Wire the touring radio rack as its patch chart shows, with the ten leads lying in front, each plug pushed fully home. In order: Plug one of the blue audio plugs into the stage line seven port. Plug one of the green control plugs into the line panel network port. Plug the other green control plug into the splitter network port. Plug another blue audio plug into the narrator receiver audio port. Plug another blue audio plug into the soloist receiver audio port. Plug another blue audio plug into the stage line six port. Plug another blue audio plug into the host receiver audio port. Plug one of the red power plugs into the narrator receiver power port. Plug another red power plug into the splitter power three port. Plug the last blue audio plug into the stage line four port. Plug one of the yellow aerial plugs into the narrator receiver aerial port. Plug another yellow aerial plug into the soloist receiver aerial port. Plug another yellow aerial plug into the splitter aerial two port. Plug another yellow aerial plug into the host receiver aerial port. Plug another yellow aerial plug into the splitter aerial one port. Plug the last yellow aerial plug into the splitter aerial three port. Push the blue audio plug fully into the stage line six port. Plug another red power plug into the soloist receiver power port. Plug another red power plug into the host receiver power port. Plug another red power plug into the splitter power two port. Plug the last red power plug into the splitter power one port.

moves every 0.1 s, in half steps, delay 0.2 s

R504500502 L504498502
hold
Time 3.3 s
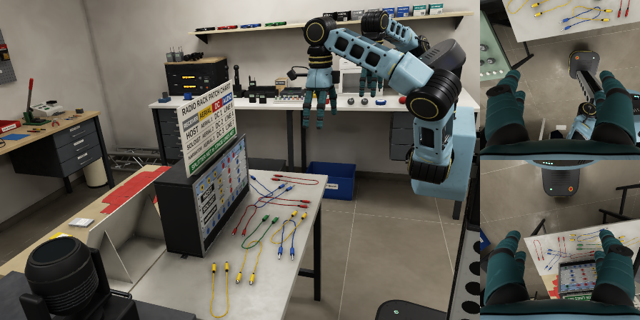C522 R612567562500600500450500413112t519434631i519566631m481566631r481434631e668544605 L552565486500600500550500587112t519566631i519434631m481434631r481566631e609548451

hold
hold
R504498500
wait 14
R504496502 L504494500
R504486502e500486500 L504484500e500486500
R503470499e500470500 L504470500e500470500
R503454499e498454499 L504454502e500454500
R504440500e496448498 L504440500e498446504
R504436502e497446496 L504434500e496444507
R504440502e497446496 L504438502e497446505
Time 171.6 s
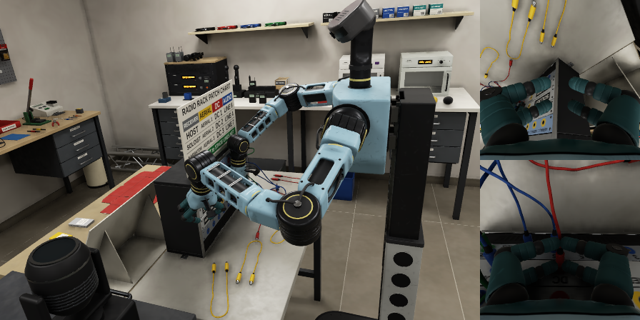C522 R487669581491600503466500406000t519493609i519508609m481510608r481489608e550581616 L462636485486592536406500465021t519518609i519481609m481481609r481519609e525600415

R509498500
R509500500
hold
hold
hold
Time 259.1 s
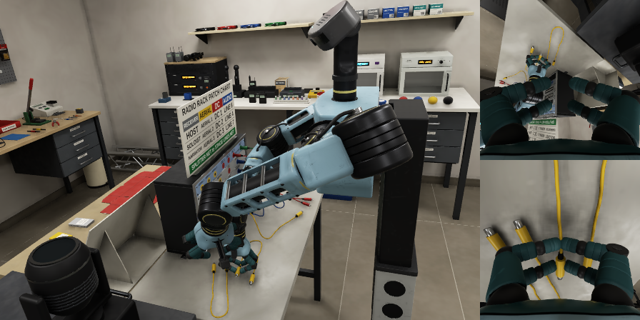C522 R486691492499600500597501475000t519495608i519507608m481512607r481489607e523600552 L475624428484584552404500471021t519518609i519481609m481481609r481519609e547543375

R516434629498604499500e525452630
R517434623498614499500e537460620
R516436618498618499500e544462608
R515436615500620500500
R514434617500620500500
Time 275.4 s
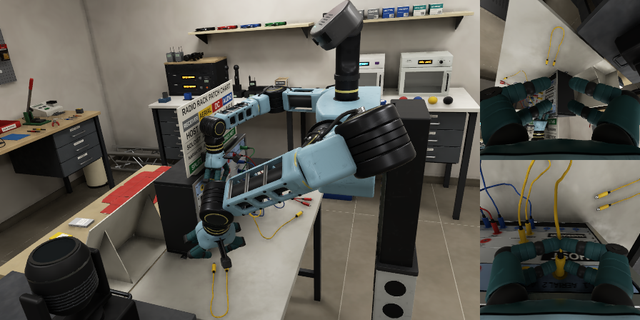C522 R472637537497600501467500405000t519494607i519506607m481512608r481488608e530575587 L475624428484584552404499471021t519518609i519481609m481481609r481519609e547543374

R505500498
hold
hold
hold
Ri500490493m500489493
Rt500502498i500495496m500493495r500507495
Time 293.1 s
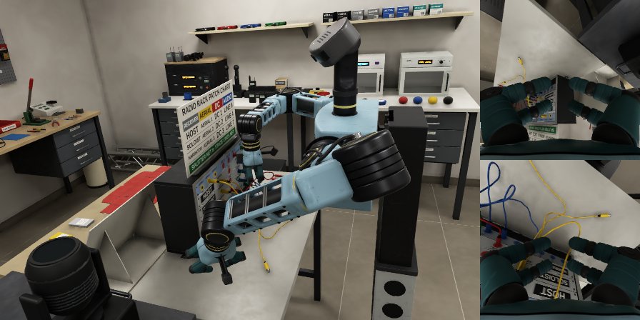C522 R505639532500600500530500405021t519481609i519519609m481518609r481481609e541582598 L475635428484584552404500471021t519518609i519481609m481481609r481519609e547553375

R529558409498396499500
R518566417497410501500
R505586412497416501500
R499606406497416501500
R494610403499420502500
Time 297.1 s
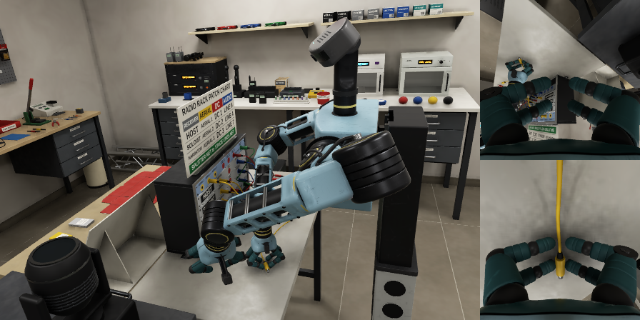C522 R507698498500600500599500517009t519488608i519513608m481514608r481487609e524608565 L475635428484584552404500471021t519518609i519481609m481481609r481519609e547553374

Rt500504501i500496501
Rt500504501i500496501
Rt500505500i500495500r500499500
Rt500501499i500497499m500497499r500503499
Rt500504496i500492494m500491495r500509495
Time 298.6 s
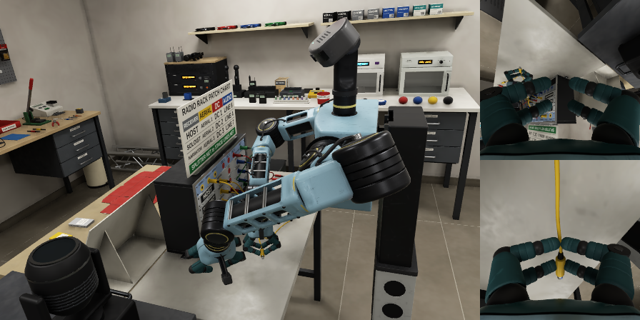C522 R503679500499600499600501491000t519493608i519509608m481512608r481489608e524600570 L475635428484584552404500471021t519518609i519481609m481481609r481519609e547553374

R466372525505626507500e497448514
R468380521508626507500e495452504
R468388521509622505500e492454493
R465398527511618504500e490454485
R463408539513618505500e492456489 Le497502501
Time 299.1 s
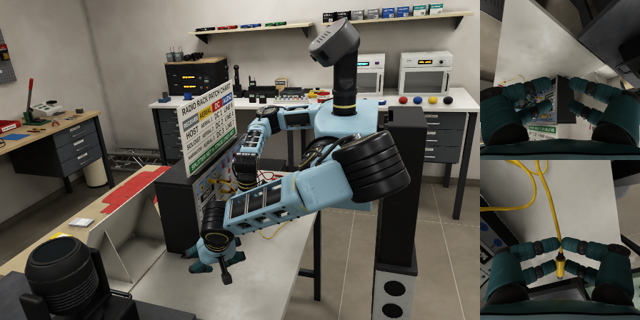C522 R495652504496600505556507417000t519493608i519509608m481512608r481489608e523589573 L475634428484584552404500471021t519518609i519481609m481481609r481519609e547553374

R461420547514612503500e496460491
R462432550515600501500
R456454551511580501500
R444476556509560505500
R441494554506538506500
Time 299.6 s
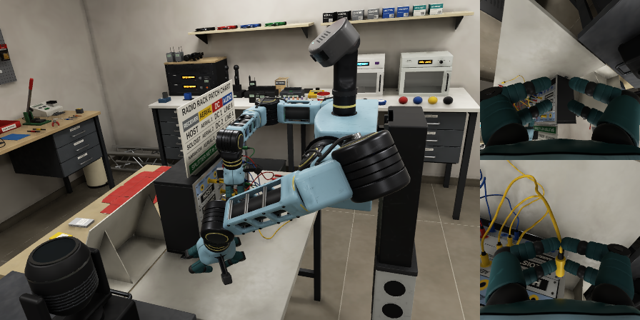C522 R486636514503599516482516403000t519493608i519509608m481512608r481489608e522581572 L475635428484584552404500471021t519518609i519481609m481481609r481519609e547553374

R444506545503520504500
R457508529
R471508516
R485506508
R493502505
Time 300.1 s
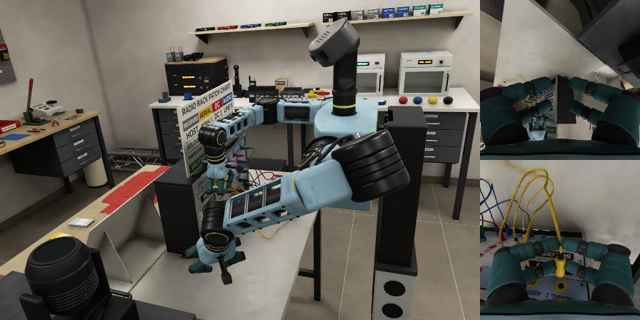C522 R475636522504598517465517408000t519493608i519509608m481512608r481489608e522581572 L475635428484584552404500471021t519518609i519481609m481481609r481519609e547553374

hold
hold
hold
hold
R493498505502496501500
R485496510502494501500
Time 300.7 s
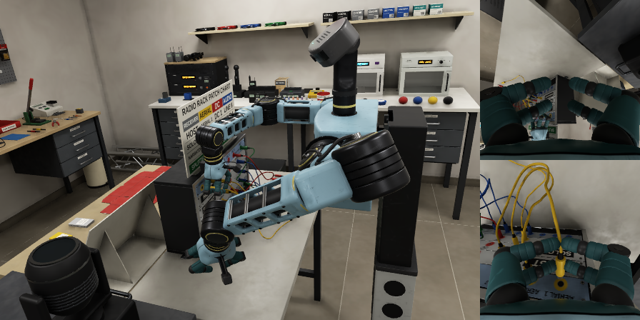C522 R474637523503598517465517408000t519493608i519509608m481512608r481489608e522581572 L475635428484584552404500471021t519518609i519481609m481481609r481519609e547553375

R481496510500494500500
R483498511
R486502508
R489504508
R490502506
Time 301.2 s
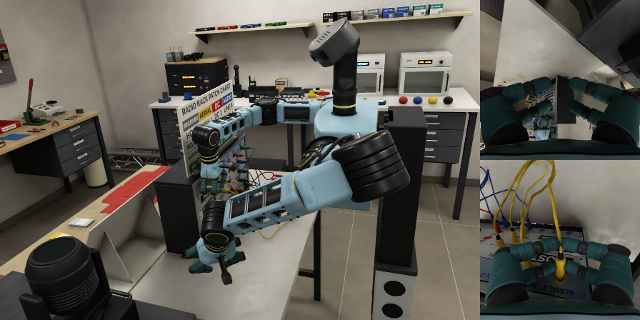C522 R470636524503598518468518407000t519493608i519509608m481512608r481489608e521581570 L475635428484584552404500471021t519518609i519481609m481481609r481519609e547553375

R490500506m500488492
R487500507
R484500509
R483500511
R481500510
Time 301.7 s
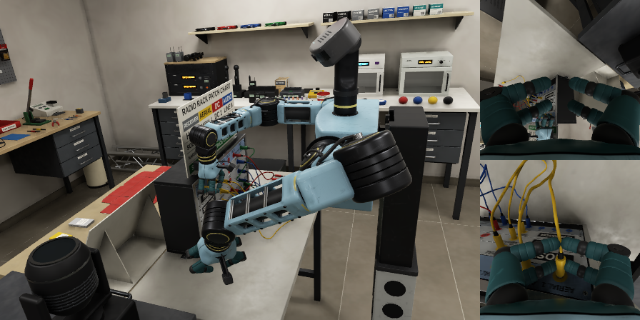C522 R468637525503598518468518407000t519493608i519509608m481512608r481489608e521582569 L475634428484584552404499471021t519518609i519481609m481481609r481519609e547553374

R481500510
hold
R489500508
hold
hold
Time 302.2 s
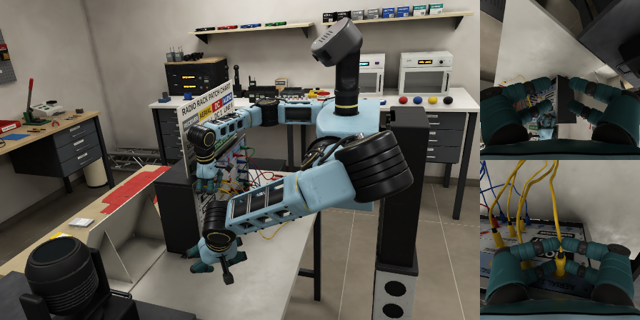C522 R467637525502598518468518407000t519493608i519509608m481512608r481489608e521582568 L476634428484584552404499471021t519518609i519481609m481481609r481519609e547553374

R497500505500500500500
R504500502
R507500499500500500500
R507498499e503492504
R507498499
R507498499500500500500
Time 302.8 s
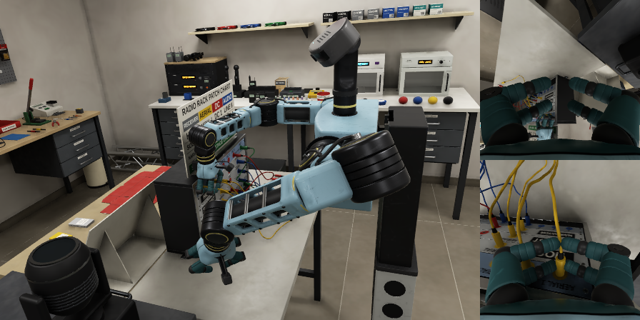C522 R467637525502598518468518407000t519493608i519509608m481512608r481489608e521581569 L475635428484584552404500471021t519518609i519481609m481481609r481519609e547553374

hold
hold
R499498502
R493498505
R492498507
R490500506
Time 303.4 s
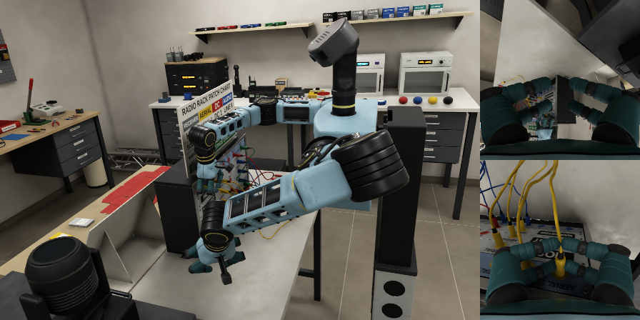C522 R467637525502598518468518407000t519493608i519509608m481512608r481489608e521581569 L475635428484584552404500471021t519518609i519481609m481481609r481519609e547553375

hold
R493500505
R498500504
R502500501
R504500502
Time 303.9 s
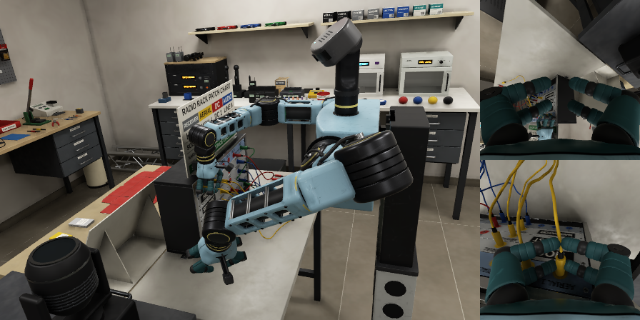C522 R467636525502598518468518407000t519493608i519509608m481512609r481489608e521581569 L475634428484584552404499471021t519518609i519481609m481481609r481519609e547553374

hold
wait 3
Rt500503497i500493494m500492494r500507494
Rt500495500i500502499m500500498r500500498
Rt500490501i500509500m500505500r500494500
Rt500489502i500510501m500506501r500494501
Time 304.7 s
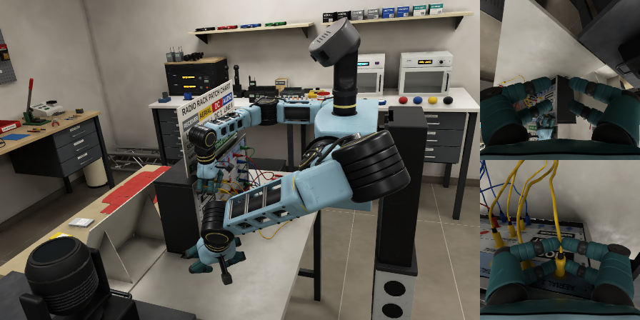C522 R467637525502598518468518407000t519493608i519509608m481512609r481488608e521581569 L475635428484584552404500471021t519518609i519481609m481481609r481519609e547553374

Rm500505501r500494501
Rt500497501r500497501
Rt500500499i500501500m500501500r500499500
R504496500t500500499
R505490498
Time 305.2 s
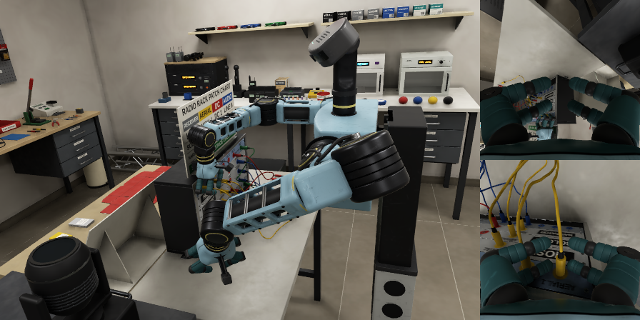C522 R467637525502598518468518407021t519481610i519518609m481518609r481482609e521581569 L475635428484584552404500471021t519518609i519481609m481481609r481519609e547553375

R509480496
R517468489497500501500
R527458483496502500500
R552454480488512500500
R579460479484526500500
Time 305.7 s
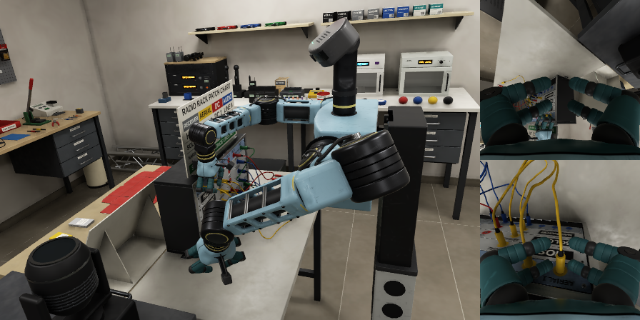C522 R468633524502598517468517407021t519482609i519518609m481518609r481482609e521579570 L475635428484584552404500471021t519518609i519481609m481481609r481519609e547553374

R613476484479546505500e535500574
R636492489478564506500e545504584
R633512502483572507500e549512581
R617526511486576504500
R601548528493588501500
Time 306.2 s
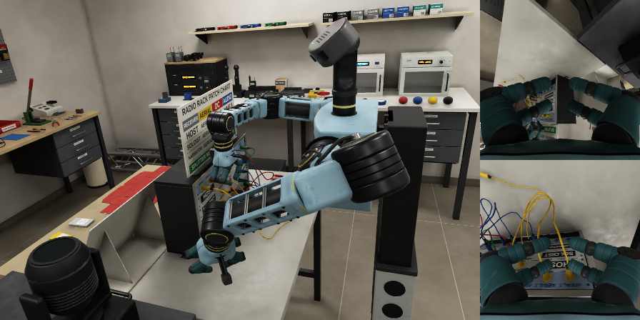C522 R488627520500600505443504418021t519481609i519518609m481518609r481482609e529579585 L475635428484584552404500471021t519518609i519481609m481481609r481519609e547553375

R592566543496602500500
R593580555498614499500
R594586562499616497500
R584580564499606497500
R570576563499594497500e579532552
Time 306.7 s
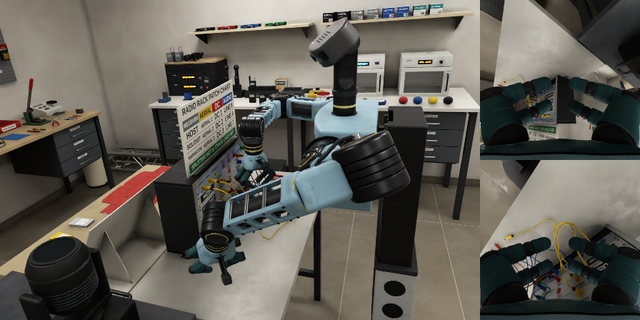C522 R509640527499600501403499475021t519481609i519518609m481518609r481482609e542586599 L475635428484584552404500471021t519518609i519481609m481481609r481519609e547553374

R553584570501586498500e584528550
R543596580500582500500
R538598585500576500500
R533592582500570500500
R528572565500554500500
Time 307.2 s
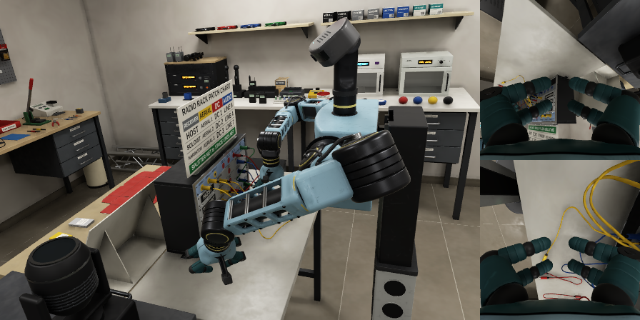C522 R521659543500600500410500543021t519481609i519518609m481518609r481482609e561594610 L475635428484584552404500471021t519518609i519481609m481481609r481519609e547553374

R519552549502540501500
R512528527502522501500
hold
hold
R502500501500500500500
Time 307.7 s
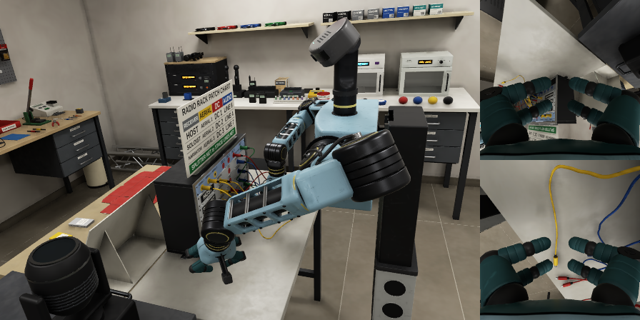C522 R526671554500600500429500570021t519481609i519518609m481518609r481482609e571596612 L475635429484584552404500471021t519518609i519481609m481481609r481519609e547553374

hold
hold
B498496500
B491486499
B483473499
B476462499
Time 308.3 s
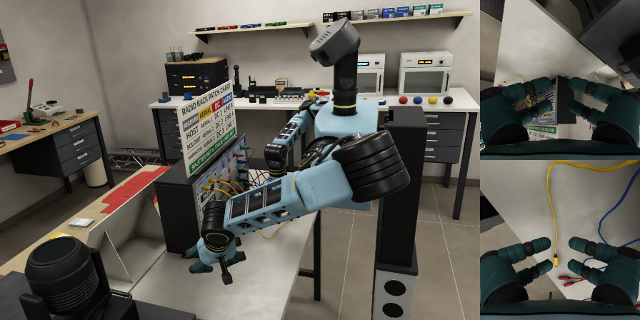C522 R527672555501600501429500570021t519481609i519518609m481518609r481482609e574596614 L476635429484584553404500471021t519518609i519481609m481481609r481519609e549553376

B473456499
R507500504 B474458498
B480466498
B488480499
hold
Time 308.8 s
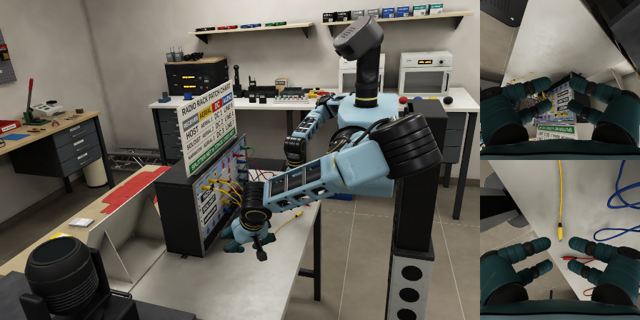C522 R549672572500600500429500571021t519481609i519518609m481518609r481482609e593596628 L497634447484584552404499472021t519518609i519481609m481481609r481519609e567553391

hold
hold
hold
hold
hold
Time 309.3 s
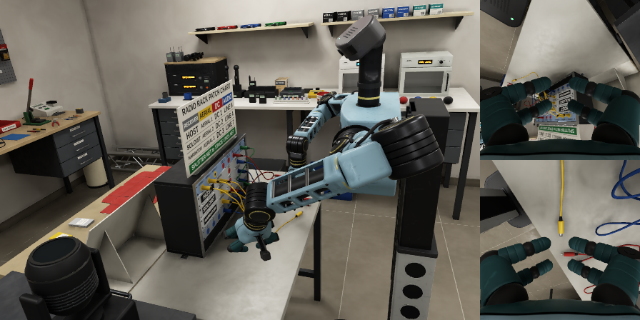C522 R548672571501600501429500571021t519481609i519518609m481518609r481482609e595596630 L496635446484584553404500472021t519518609i519481609m481481609r481519609e569553392

hold
hold
hold
hold
hold
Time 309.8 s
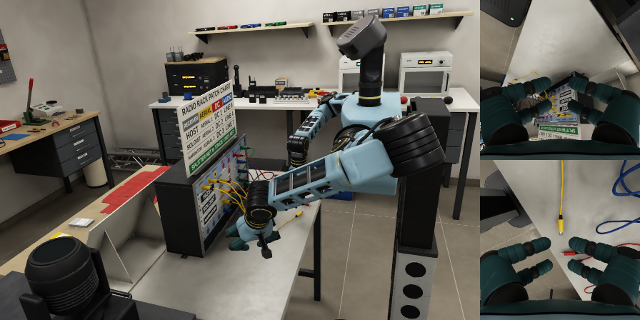C522 R549672572501600500429500571021t519481609i519518609m481518609r481482609e595596630 L497635446484584552404500472021t519518609i519481609m481481609r481519609e569553392

R499516497
R494534494
R486562488
R482582483499498502500
R481592481
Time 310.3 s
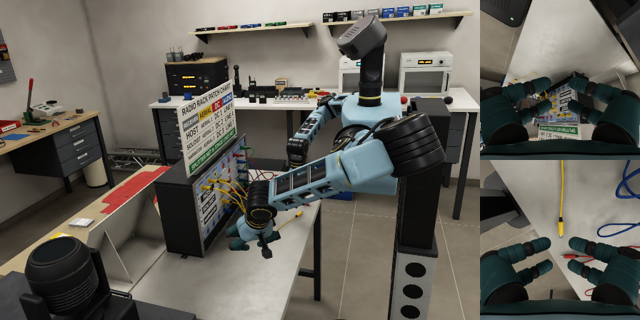C522 R548677571501600500429500571021t519481609i519518609m481518609r481482609e592599628 L497635446484584552404499472021t519518609i519481609m481481609r481519609e569553392

R482590483
R488574489
R495556493e483522486
R499536497
R502524501
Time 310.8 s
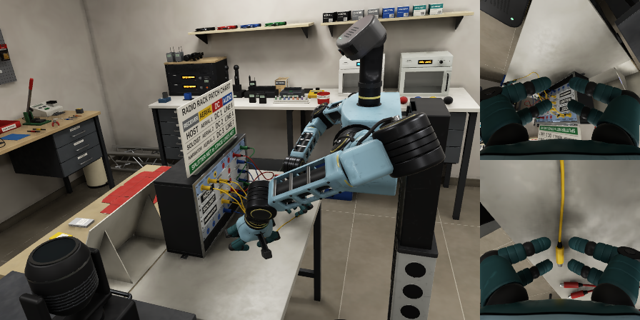C522 R544694568501600500429500570021t519481609i519518609m481518609r481482609e586608624 L497635446484584552404500472021t519518609i519481609m481481609r481519609e569553392

R502516501
R502510501
R502508501
R502506501
hold
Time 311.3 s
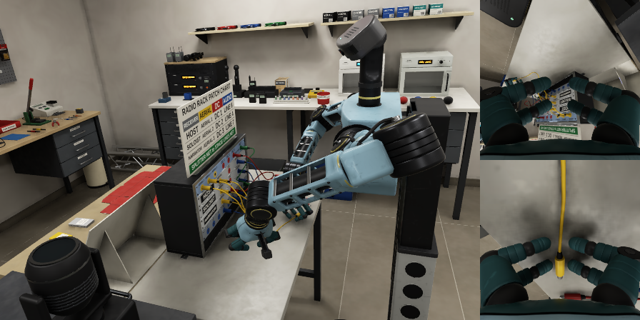C522 R544698568500600500429500570021t519482609i519518609m481518609r481482609e585609623 L497635446484584552404500472021t519518609i519481609m481481609r481519609e569553392

Rt500501501i500500501m500500501r500500501
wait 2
R502506501t500505501i500495501m500496501r500504501
hold
Rt500505500i500495500m500495500r500505500
Rt500505500i500495500m500495500r500505500
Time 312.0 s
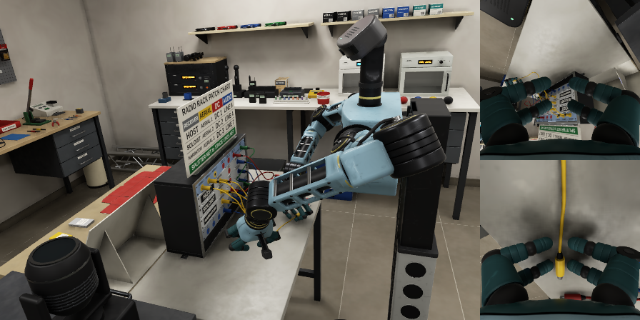C522 R544698568500600500429500570013t519486609i519515609m481516609r481485609e585609623 L497635446484584552404500472021t519518609i519481609m481481609r481519609e569553392

Rt500505500i500495500
Rt500504501m500501501r500499501
Rt500504501i500496501
Rt500504501i500496501
Rt500504500i500495500
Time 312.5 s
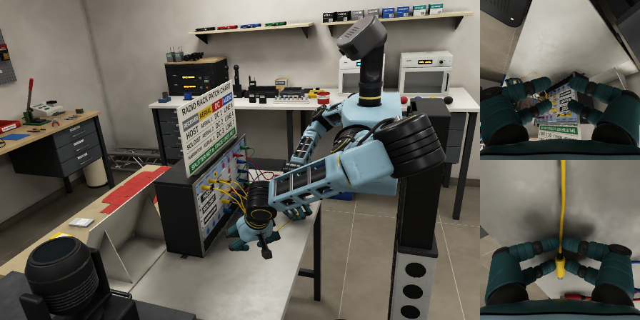C522 R544698568500600500429500570000t519493609i519509609m481514609r481487609e585609623 L497635446484584552404500472021t519518609i519481609m481481609r481519609e569553392

Rt499501500i500498499m500498499r500502499
Rt499503498i500493495m500492496r500508496
Rt499506495i500489491m500488492r500512492
R504500502t500507494i500488490m500488491r500512491
R504488502i500489491m500489492r500512492
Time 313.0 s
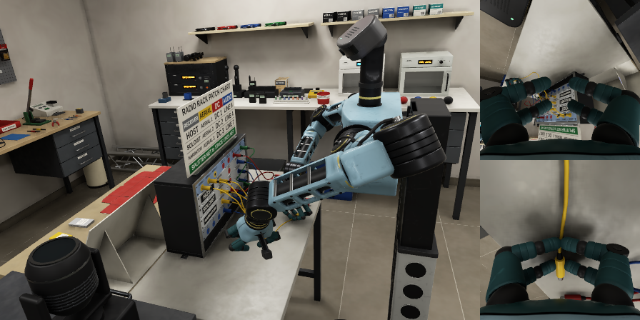C522 R544698568500600500429500570000t518494608i519507608m481512608r481488608e585609623 L497635446484584552404500472021t519518609i519481609m481481609r481519609e569553392

R503468499500498500500
R501446498500496500500
R492426489500480500500
R482408474500456500500
R467390459502430501500e453454495
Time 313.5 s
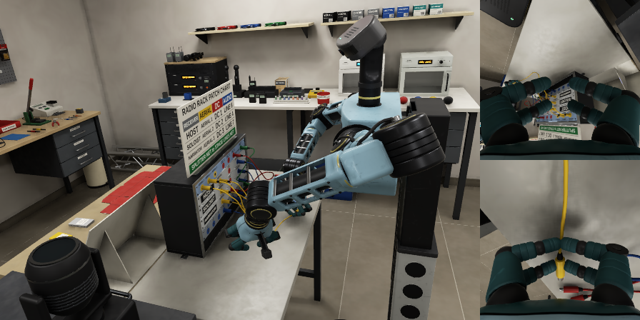C522 R544690567500600500426500568000t519495608i519507608m481512608r481488608e586606624 L497635446484584552404500472021t519518609i519481609m481481609r481519609e569553392

R459376450503412504500e439444487
R453368447502404505500e436438483
R453364447502400508500e442438482
R453370452502402508500e447438480
R453380456500406509500
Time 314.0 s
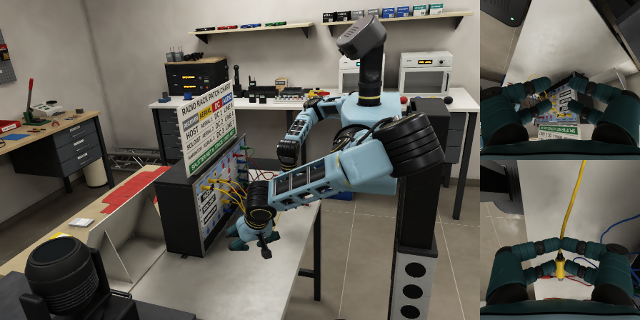C522 R535665558496600500401496514000t519495607i519507608m481512608r481488608e575595622 L497635446484584552404500472021t519518609i519481609m481481609r481519609e569553392

R443390458496408511500
R430396457494402515500
R420402459490400518500
R423412462490406515500
R425430471489420512500
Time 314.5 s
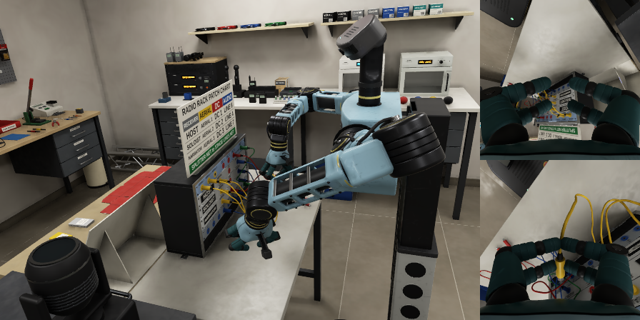C522 R521641548489599492417487446000t519495607i519507608m481512608r481488608e567585618 L497635446484584552404500472021t519518609i519481609m481481609r481519609e569553392

R424456477492434507500
R417480485494446506500
R410498490498452504500e452500454
R404510500500462504500e455502453
R404520514503474506500e463504455
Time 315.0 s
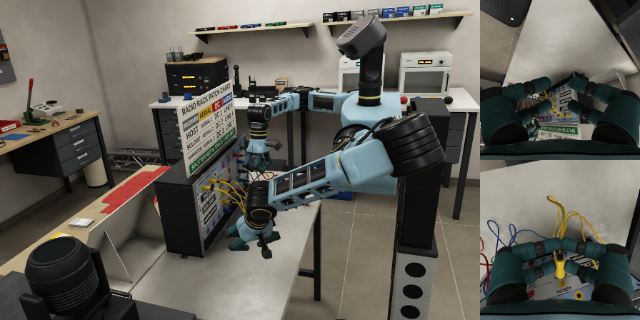C522 R503632542491598481454479414000t519495607i519507608m481512608r481488608e559583610 L497635446484584552404499472021t519518609i519481609m481481609r481519609e569553392

R415524522502488508500
R433522523
R453516520
R470510513501500503500
R484506509
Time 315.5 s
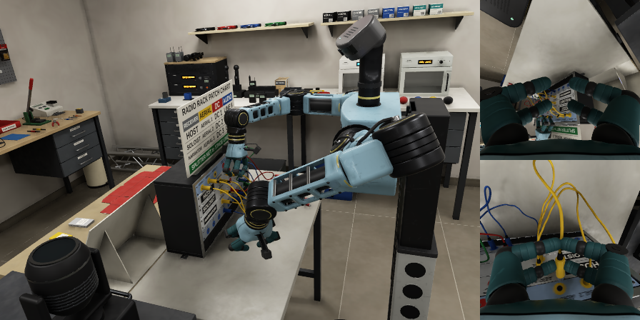C522 R486636545491598481465479409000t519495607i519507608m481512608r481488608e552585602 L497635446484584552404500472021t519518609i519481609m481481609r481519609e569553392

hold
hold
hold
hold
R493498505
R484496509499502497500
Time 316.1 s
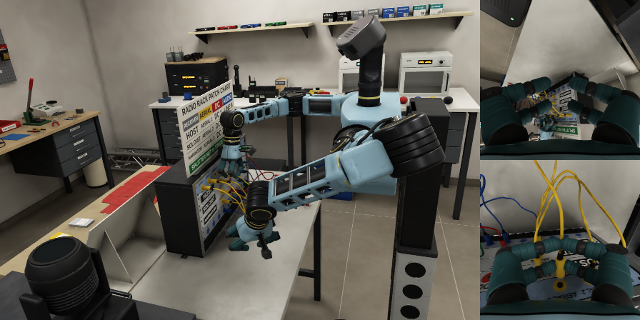C522 R484637546490598481465479409000t519495607i519507608m481512608r481488608e551585601 L497635446484584552404500472021t519518609i519481609m481481609r481519609e569553392

R480496512
R483498511
R486502508
R487504507
R490502506
